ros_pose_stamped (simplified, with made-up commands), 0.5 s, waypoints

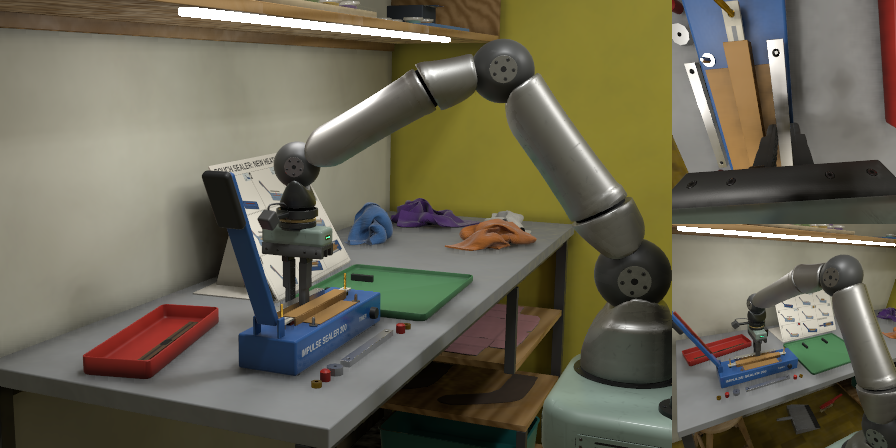R 561 145 77, 0 0 -100, 100 0 0, 15. Camera -116 1472 452, 41 -90 -17, -91 -42 1
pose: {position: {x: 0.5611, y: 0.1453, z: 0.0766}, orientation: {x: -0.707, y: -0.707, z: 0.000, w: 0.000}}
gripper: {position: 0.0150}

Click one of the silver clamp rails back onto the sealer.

pose: {position: {x: 0.5611, y: 0.1453, z: 0.0626}, orientation: {x: -0.707, y: -0.707, z: 0.000, w: 0.000}}
gripper: {position: 0.0000}
